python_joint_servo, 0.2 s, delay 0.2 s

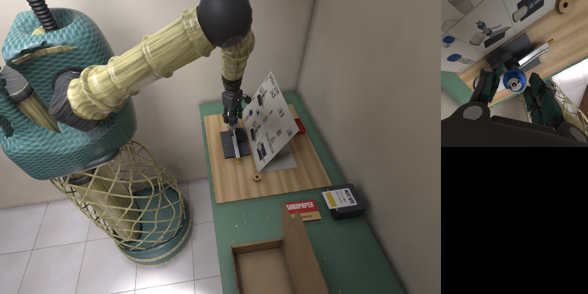R joints 125 23 33 121 -76 -41 -46, 604 -110 198, 0 -1 -100, -86 -51 1, 53. Torso joints 837. Base. Camera 319 -926 1014, 16 63 -76, 95 -32 -6
arm.servo_j([2.179, 0.403, 0.576, 2.114, -1.325, -0.721, -0.805])
arm.gripper.move(0.053)
torso.move(0.837)
base.move(0.000, 0.000, 0.000)

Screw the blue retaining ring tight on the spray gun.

arm.servo_j([2.128, 0.462, 0.639, 2.114, -1.389, -0.788, -1.613])
